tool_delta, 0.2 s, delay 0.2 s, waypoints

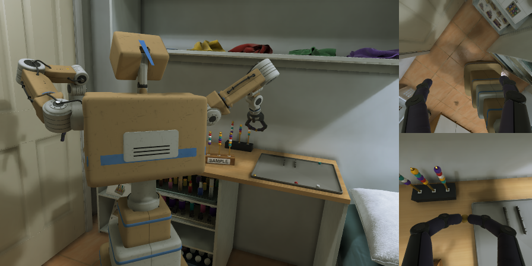R 348 361 1516, 25 83 50, 90 0 -45, 9, tips 0 -14 129, 0 11 130. L -562 385 1274, 0 100 0, 91 0 41, 126, tips 0 75 146, 0 -74 147. Base. Camera 521, 1 25 97, 100 -5 0

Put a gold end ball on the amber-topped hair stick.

R582399522531501456491t500504498i500493496 L500500500500500500500 B500500500
